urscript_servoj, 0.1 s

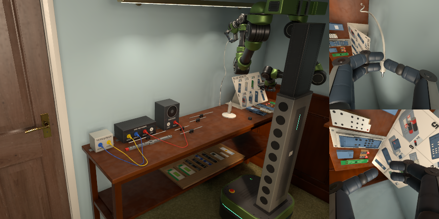R joints -19 -41 134 -39 -111 -1, 266 -312 204, 54 -43 -72, 81 51 30, 20, tips 0 -19 130, 12 18 131, -12 18 130. L joints -41 37 133 -31 -107 -156, 501 -62 599, 40 -27 -87, 92 12 38, 1, tips 0 8 126, 12 -9 130, -12 -12 131. Torso joints 789. Base. Camera -836 1641 820, 73 -58 -37, -61 -79 2
servoj([-0.3345, -0.7100, 2.3473, -0.6799, -1.9437, -0.0196]) # right
rq_move(214) # right
set_thumb([0.000, -0.019, 0.130]) # right
set_index([0.012, 0.018, 0.131]) # right
set_middle([-0.012, 0.018, 0.130]) # right
servoj([-0.7119, 0.6507, 2.3295, -0.5330, -1.8688, -2.7140]) # left
rq_move(253) # left
set_thumb([0.000, 0.008, 0.126]) # left
set_index([0.012, -0.009, 0.130]) # left
set_middle([-0.012, -0.012, 0.131]) # left
set_torso([0.789])
set_base([0.000, 0.000, 0.0000])

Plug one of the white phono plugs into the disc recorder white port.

servoj([-0.7082, 0.7418, 2.3283, -0.5183, -1.9231, -2.7167]) # left
rq_move(255) # left
set_thumb([0.000, -0.013, 0.108]) # left
set_index([0.012, 0.011, 0.116]) # left
set_middle([-0.012, 0.010, 0.116]) # left
set_base([0.000, 0.000, -0.0001])
